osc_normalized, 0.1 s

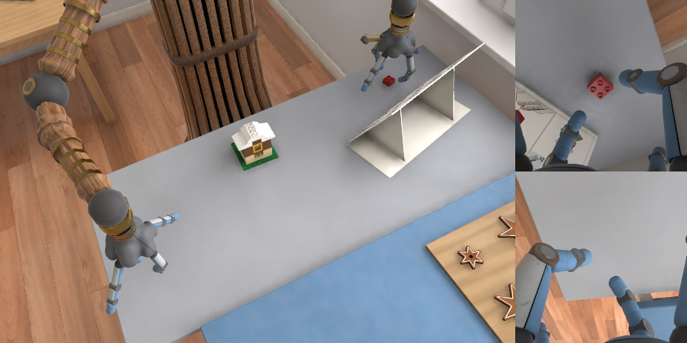R 719 -507 124, 0 0 -100, 79 61 0, 41, tips 0 -31 179, 144 0 159, 0 30 178, -146 0 158. L 370 515 53, 0 0 -100, -97 -26 0, 73, tips 0 46 178, 145 0 158, 0 -46 179, -140 0 163. Base. Camera 1342 -357 1197, -56 18 -81, 42 90 -9

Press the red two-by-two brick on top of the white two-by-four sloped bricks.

[0.000, 0.000, 0.000, 0.000, 0.000, 0.000, 0.58, 0.000, 0.000, 0.000, 0.000, 0.000, 0.000, 0.000, 0.000, 0.000, 0.000, 0.000, 0.000, 0.000, 0.000, 0.000, 0.000, 0.000, 0.000, 0.25, 0.000, 0.000, 0.000, 0.000, 0.000, 0.000, 0.000, 0.000, 0.000, 0.000, 0.000, 0.000, 0.000, 0.000, 0.000]
